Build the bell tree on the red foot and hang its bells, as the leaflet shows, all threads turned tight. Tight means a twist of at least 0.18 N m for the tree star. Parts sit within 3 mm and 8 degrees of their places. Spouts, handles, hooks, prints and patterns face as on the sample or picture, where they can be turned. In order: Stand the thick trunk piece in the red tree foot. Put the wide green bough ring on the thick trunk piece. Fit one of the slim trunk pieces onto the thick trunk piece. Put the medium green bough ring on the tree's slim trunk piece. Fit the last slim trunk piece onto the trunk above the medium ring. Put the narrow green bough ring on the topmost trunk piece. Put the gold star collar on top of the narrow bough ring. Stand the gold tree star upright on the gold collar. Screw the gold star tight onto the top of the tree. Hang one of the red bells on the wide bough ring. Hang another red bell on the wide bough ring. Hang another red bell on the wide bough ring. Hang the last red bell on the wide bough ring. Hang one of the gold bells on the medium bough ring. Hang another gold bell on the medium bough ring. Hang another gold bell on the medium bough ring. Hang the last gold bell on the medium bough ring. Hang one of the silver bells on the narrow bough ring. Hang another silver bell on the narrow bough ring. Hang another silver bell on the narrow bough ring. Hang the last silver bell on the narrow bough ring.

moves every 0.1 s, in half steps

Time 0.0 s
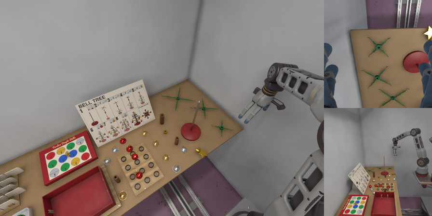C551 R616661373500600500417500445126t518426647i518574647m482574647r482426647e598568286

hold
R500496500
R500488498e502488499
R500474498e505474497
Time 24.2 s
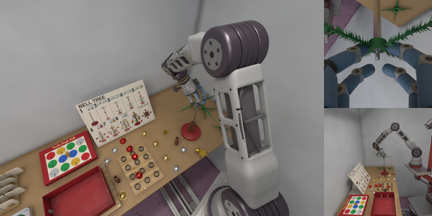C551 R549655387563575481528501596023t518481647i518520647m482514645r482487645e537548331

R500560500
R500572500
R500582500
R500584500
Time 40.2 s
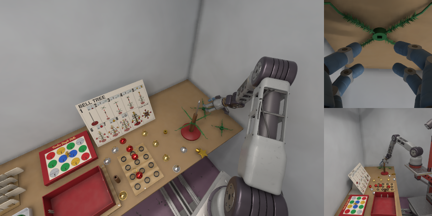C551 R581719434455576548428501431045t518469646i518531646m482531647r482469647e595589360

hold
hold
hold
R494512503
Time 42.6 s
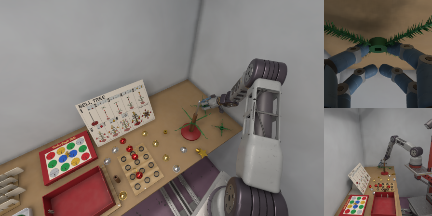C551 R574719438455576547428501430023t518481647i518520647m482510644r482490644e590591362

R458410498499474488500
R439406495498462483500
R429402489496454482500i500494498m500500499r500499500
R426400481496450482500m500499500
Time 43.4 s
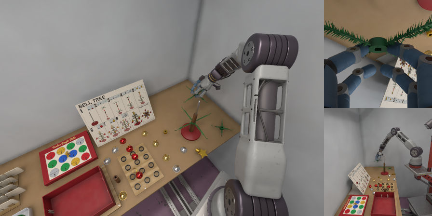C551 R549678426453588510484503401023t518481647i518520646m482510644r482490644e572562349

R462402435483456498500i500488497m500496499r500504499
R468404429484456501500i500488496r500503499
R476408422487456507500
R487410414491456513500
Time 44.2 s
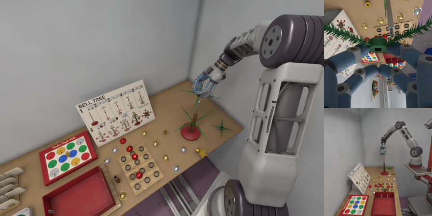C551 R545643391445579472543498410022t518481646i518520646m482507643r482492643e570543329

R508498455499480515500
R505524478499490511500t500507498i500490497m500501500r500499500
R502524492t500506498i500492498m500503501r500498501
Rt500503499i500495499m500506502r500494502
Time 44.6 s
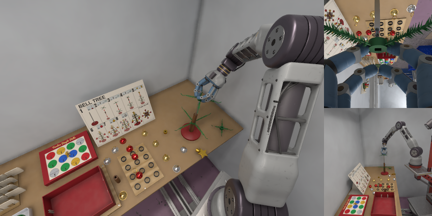C551 R546646386442575468549500413023t518481646i518520647m482509644r482491644e572543329

hold
hold
R499508502498502499500
R499516502
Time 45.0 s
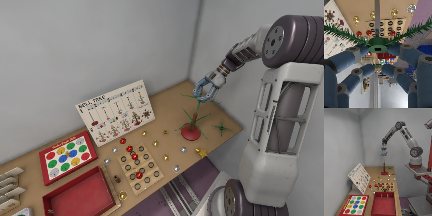C551 R545647386442575468548500412023t518481646i518520647m482513645r482487645e572544330

R499520502
R499520502
R500520500
R500520500
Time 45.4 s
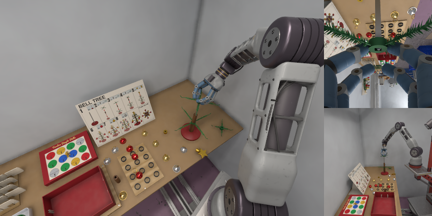C551 R545651386442575468548499412023t518481646i518520647m482513645r482487645e572546332

R500520500
R500520500
R500512500
hold
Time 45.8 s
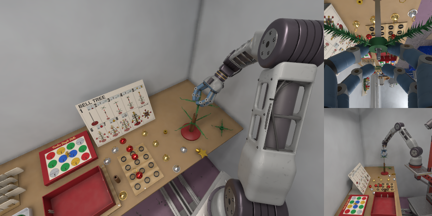C551 R545654386442575468548499412023t518481646i518520647m482513645r482487645e572547334

hold
R500522500
R500546500
R499572502
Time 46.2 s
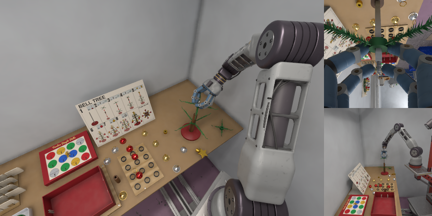C551 R545661386442575468548499412023t518481646i518520647m482513645r482487645e572549336

R500582500500498500500
R500578500
R500560500500498500500
R502544501
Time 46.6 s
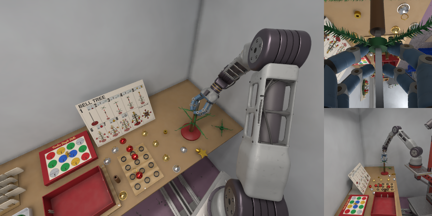C551 R545676386442575466549499413023t518481646i518520647m482513645r482487645e573557344

R499532502t500503499i500496499
R500516500t500501500i500498500
Rt500499500i500501500
Rm500501500r500499500
Rt500499500i500501500m500502500r500498500
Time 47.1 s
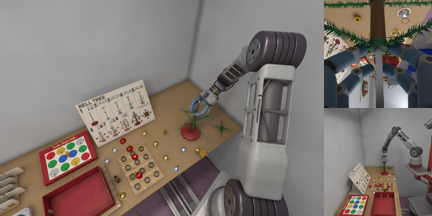C551 R545679386443575467549499413026t518480647i518522647m482514645r482486645e574559346

Rt500499500i500501500m500502500r500498500
Rt500497500i500503500m500504500r500496500
Rt500493500i500506500m500510501r500491501
Rt500492500i500507499m500512501r500488501
Rt500495500i500505499m500510501r500490501
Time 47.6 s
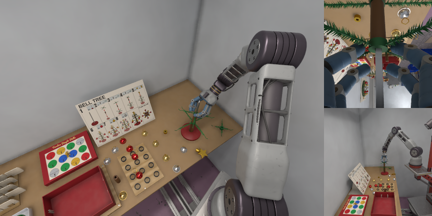C551 R545679386443575467549499413038t518473647i518527647m482522646r482478646e574559346

Rm500506501
hold
Rm500502500r500498500
hold
Rm500501500
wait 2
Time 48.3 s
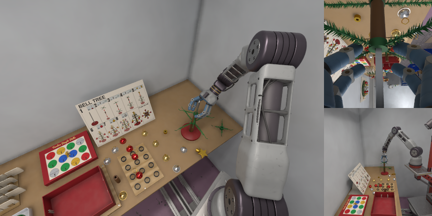C551 R545679386443575467549499413042t518471647i518529646m482529646r482471646e574559346

R513486509
R527470517500498500500
R541452526
R544440532501494498500
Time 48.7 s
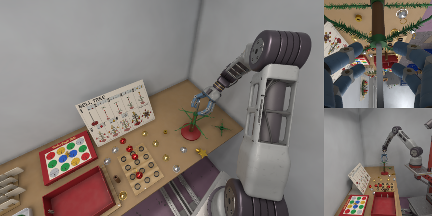C551 R550673389443575466550499413042t518471647i518529646m482529646r482471646e576558345

R535420541501480498500
R511408547503464499500
R472408540503452499500i500499500
R434418526504444500500
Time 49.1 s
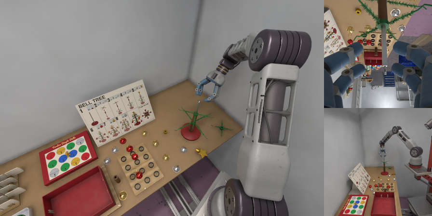C551 R553655398453576456568500427042t518471647i518529646m482529646r482471646e573558345

R398450505505448498500
R378484483505456498500
R371508466505464498500
R376520457505470498500
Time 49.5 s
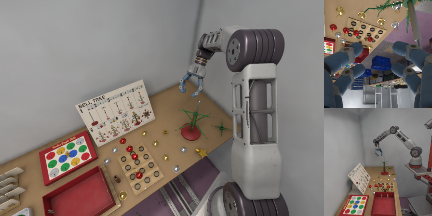C551 R530649395471579446589502454041t518471647i518529646m482529646r482471646e556557345

R382530449505474498500
R388538443505478498500
R393544437505482498500
R400546433504484497500
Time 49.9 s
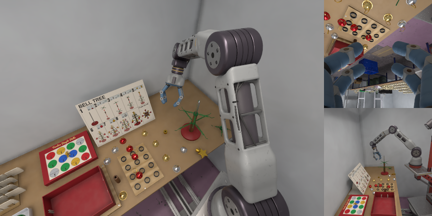C551 R507657383481581445595501470041t518471647i518529646m482529646r482471646e541556341

R404552429503486499500
R409556425504488500500
R414558423504490500500
R417560422504492500500
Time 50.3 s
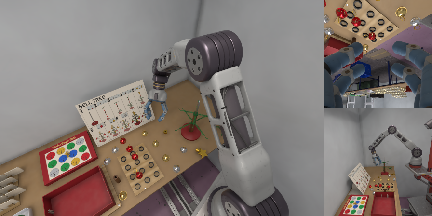C551 R489667369487583445598501478041t518471647i518529646m482529646r482471646e528556336

R418562420504492500500
R418560420504492500500
R418562420503492499500
R418562420503492499500
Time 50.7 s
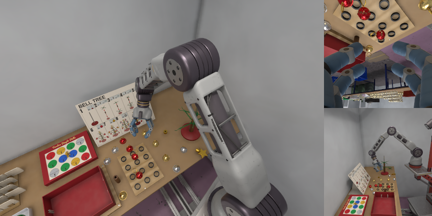C551 R470682350492584447599501486041t518471647i518529646m482529646r482471646e514560332

R418560420503492499500
R418560420504492500500
R418562420504492500500
R420562419502492501500
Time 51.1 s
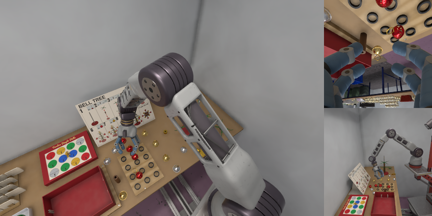C551 R453695333496586449600500492041t518471647i518529646m482529646r482471646e499567325

R428562426502494501500
R441560432502494501500
R461550450
R481540467
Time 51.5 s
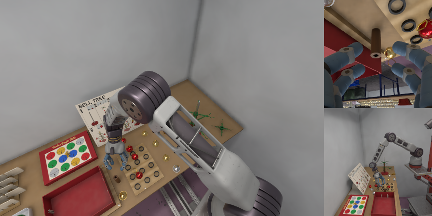C551 R440708319498586450600500497041t518471647i518529646m482529646r482471646e487576319

R494520486
R500508496
hold
hold
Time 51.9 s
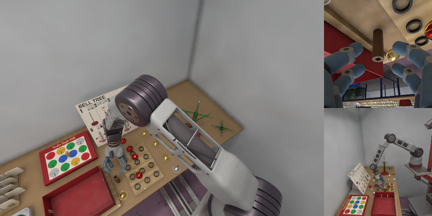C551 R440710317498586450600500496041t518471647i518529646m482529646r482471646e486578319

R499510497
R499524493
R498534487499500497500
R499534486t500502500i500499500m500499500r500501500
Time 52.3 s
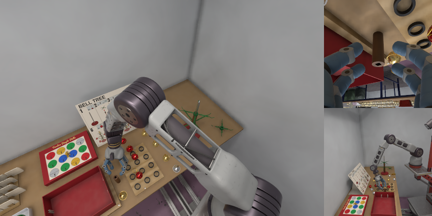C551 R440715316498586449600500496041t518471647i518529646m482529646r482471646e484581319

R499530486t500505500i500495500m500495500r500504500
R500524487t500509500i500492500m500492500r500508500
R500514491t500510500i500490500m500489500r500510500
Rt500505500i500490500m500489500r500511500
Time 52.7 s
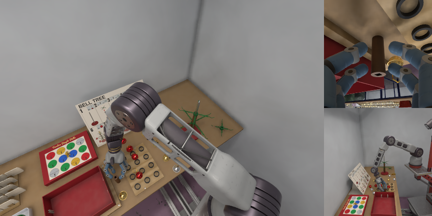C551 R439720313499586449600499496026t518480647i518522646m482522647r482478646e481584319

R500500500t500505500i500496500m500495500r500504500
Rt500504500i500495500m500499500
Rt500503499i500497499m500495498r500504499
Rt500505498i500492497m500490496r500510497
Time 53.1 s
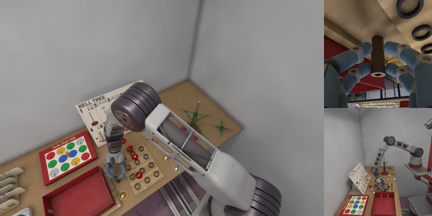C551 R439720313499586449600499496014t518485646i518515646m482518647r482481647e481584319

Rt500506497i500491496m500488495r500512496
Ri500493497
Rt500502499m500489496
Ri500499500
R500498500
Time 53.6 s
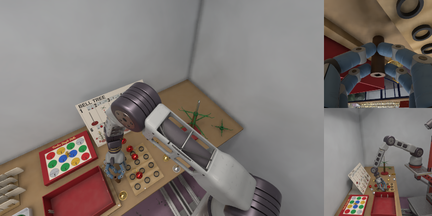C551 R439720313499586449600499496000t518491644i518507643m482517646r482482646e481584319

R500480500
R500458500
R504434502500502500500
R511422506500504500500
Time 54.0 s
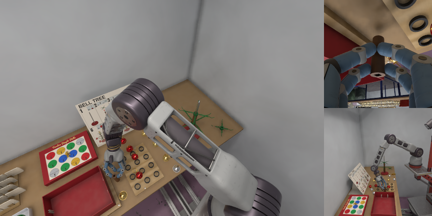C551 R440712313498586450600499496000t518491644i518507643m482517646r482482646e484578317

R528420519503510499500
R549428531506518497500
R571434545507526495500
R586438555510532494500
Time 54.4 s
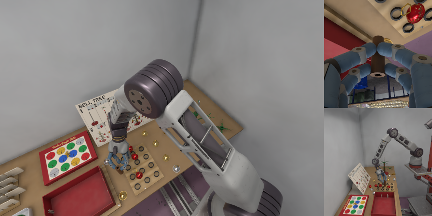C551 R449696319494588454599498483000t518491644i518507643m482517646r482482646e496562317

R595440559510536494500
R598440559510538494500
R597440560509538496500
R595440559508536498500
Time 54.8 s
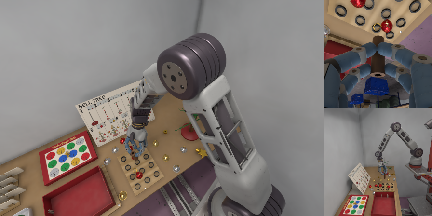C551 R467685331486591462591497460000t518491644i518507643m482517646r482482646e516547317

R595440559507536499500
R595440559505538498500
R595440559505538498500
R593442559504536500500
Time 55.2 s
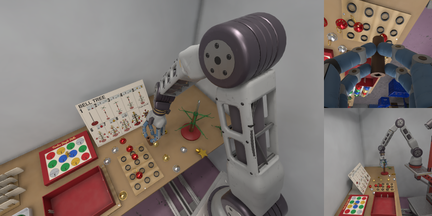C551 R489670345476593473574500433000t518491644i518507643m482517646r482482646e535537313

R595440559504536502500
R595440559504538502500
R595440559503538504500
R593440559502538505500
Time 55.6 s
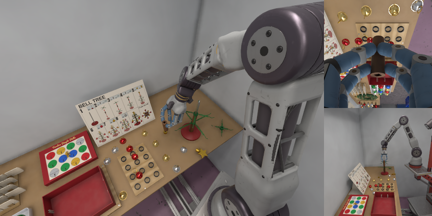C551 R509658358467593483553503415000t518491644i518507643m482517646r482482646e550531306

R595440559501538507500
R595440559499536506500
R595442559499536506500
R593442559498536508500
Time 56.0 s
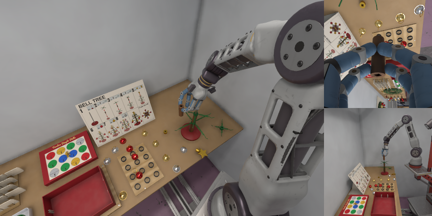C551 R529645371459591493528505404000t518491644i518507643m482517646r482482646e560529302

R593442556497536510500
R588448556497534510500
R575464546497528510500
R559484538496522507500
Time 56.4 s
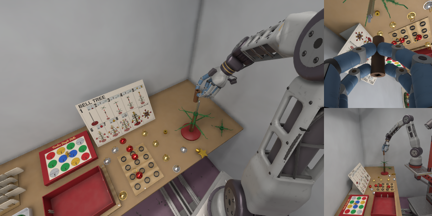C551 R547634383452587502503504400000t518491644i518507643m482517646r482482646e567529302

R537510524498514504500
R519528512499508502500
R505524503
hold
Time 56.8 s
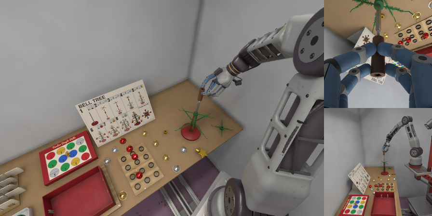C551 R552637386450586504496503400000t518491644i518507643m482517646r482482646e570530306

hold
hold
R502508501
R504516502499500502500
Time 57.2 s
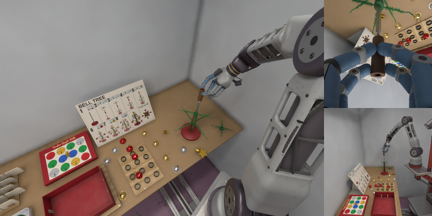C551 R552638386450586505496503400000t518491644i518507643m482517646r482482646e570530306

R504520502
R500520500
R500520500
R500522500
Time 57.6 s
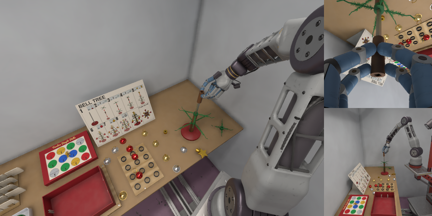C551 R553643387449586504496502400000t518491644i518507643m482517646r482482646e571532309

R500522500
R500520500
R500512500
hold
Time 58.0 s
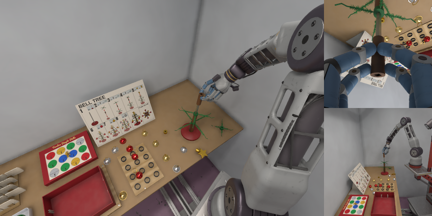C551 R553646387449586504496502400000t518491644i518507643m482517646r482482646e571533311

hold
R500518500
R500540500
R499564502
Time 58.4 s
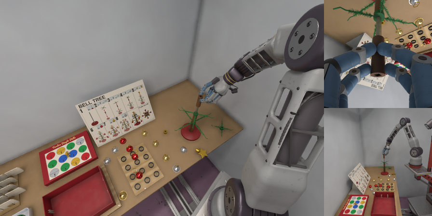C551 R553652387449586504496502400000t518491644i518507643m482517646r482482646e572534314

R500574500
R500568500
R500550500
R500536500
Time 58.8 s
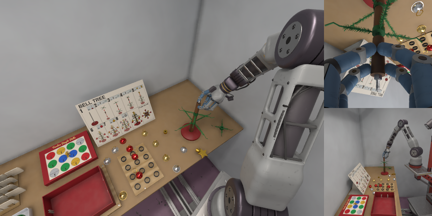C551 R553665386449586504496502400000t518491644i518507643m482517646r482482646e573539322

R500528500
R500516500t500496501i500505501m500494498r500506497
Rt500488502i500513503m500503500r500498499
R500500500t500484502i500518503m500509500r500492500
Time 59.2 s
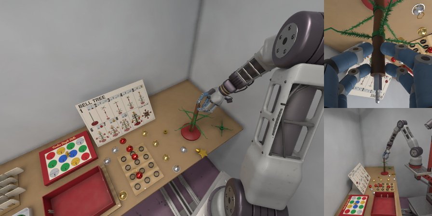C551 R553667386449586504496502400015t518483645i518514645m482518646r482481646e574540325

Rt500487502i500515503m500510501r500491501
hold
Rr500497501
Ri500502500m500501500r500499500
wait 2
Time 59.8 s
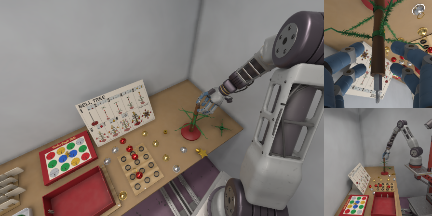C551 R553667387449586504496502400037t518473647i518526647m482527647r482473647e574540325

R512484499
R525468500
R540452496501498498500
R550448499502492496500
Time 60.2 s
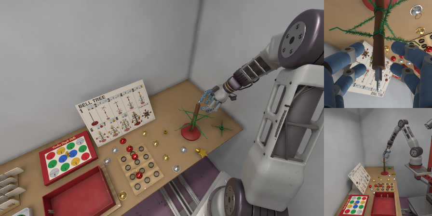C551 R557662386450586504496503400037t518473647i518527647m482527647r482473647e575538321

R555476507505472491500
R554514517506452485500t500498500i500501500m500501500r500499500
R547542523504442484500t500496500i500504500m500504500r500496500
R545554522504438484500
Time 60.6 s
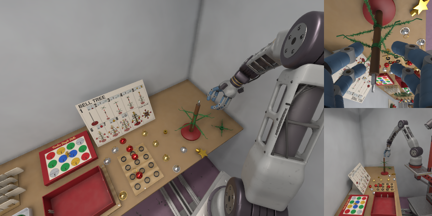C551 R569662389457590493526505404040t518471647i518528647m482528647r482472647e578541325

R548564516503436486500
R549568510502434488500
R552576505501434489500
R553582499501436489500
